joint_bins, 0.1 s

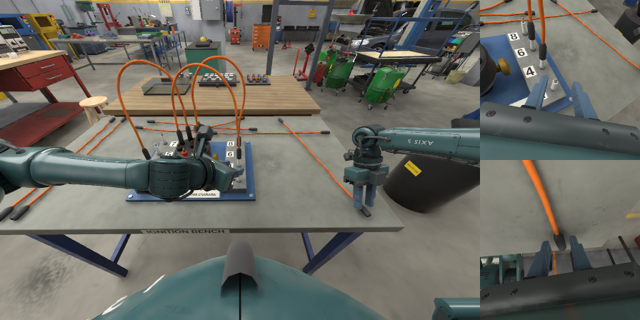R joints 102 55 -127 88 -73 93 13, 385 -384 27, -49 -11 -86, 23 -97 -1, 32. L joints 83 41 -95 135 -151 63 73, 431 20 137, 66 -48 -58, -58 -81 0, 40. Torso joints 331. Base. Head 0 43. Camera 112 0 465, 73 0 -68, 0 -100 0

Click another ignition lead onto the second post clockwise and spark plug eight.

124 129 131 129 125 128 129 74 128 128 128 128 128 128 128 92 128 128 128 128 128 128
